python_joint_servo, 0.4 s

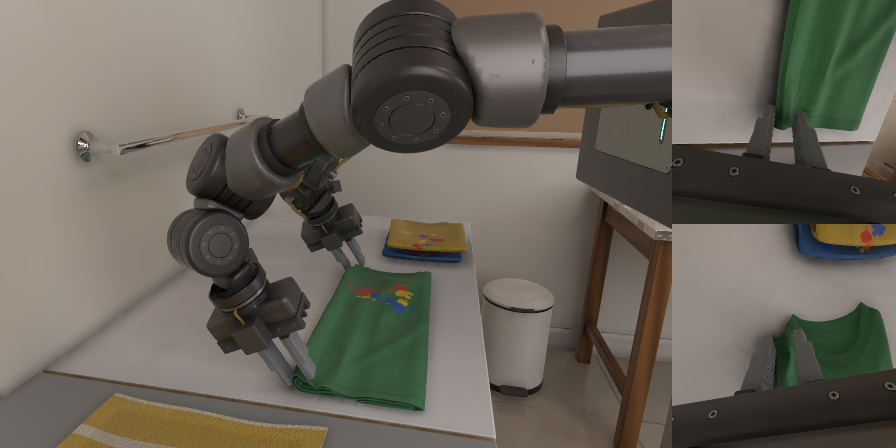R joints 94 -5 -148 60 -75 45 55, 522 -225 26, -42 -36 -83, -90 10 42, 21. L joints 92 4 -138 49 -62 58 -136, 570 172 27, -43 -19 -88, -90 10 42, 21. Torso joints 652. Camera 471 714 384, 9 -95 -29, -100 -9 1
right.servo_j([1.646, -0.090, -2.577, 1.044, -1.315, 0.777, 0.961])
right.gripper.move(0.021)
left.servo_j([1.598, 0.075, -2.405, 0.848, -1.079, 1.013, -2.382])
left.gripper.move(0.021)
torso.move(0.652)

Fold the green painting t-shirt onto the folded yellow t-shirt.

right.servo_j([1.637, -0.108, -2.585, 0.964, -1.374, 0.804, 0.876])
right.gripper.move(0.037)
left.servo_j([1.606, 0.037, -2.470, 0.786, -1.064, 1.093, -2.392])
left.gripper.move(0.036)
